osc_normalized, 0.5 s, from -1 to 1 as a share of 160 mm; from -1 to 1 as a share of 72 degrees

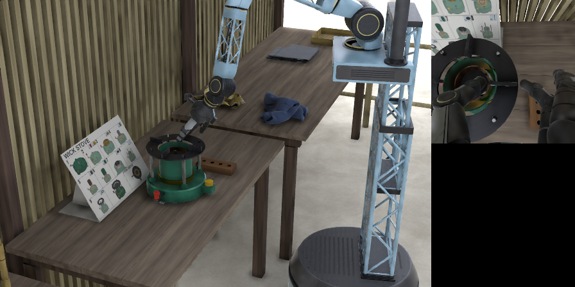R 762 228 221, 56 -7 -82, -26 -96 -9, 72, tips 0 -49 176, 30 107 170, 0 47 178, -30 107 170. Base. Camera 246 2767 1420, 14 -89 -43, -99 -15 0

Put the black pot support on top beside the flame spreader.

[-0.012, 0.002, 0.091, 0.000, 0.000, 0.000, -0.13, 0.000, -0.007, 0.003, 0.000, 0.066, -0.048, 0.000, 0.010, 0.000, 0.000, 0.053, -0.039, 0.000, 0.000, 0.000]
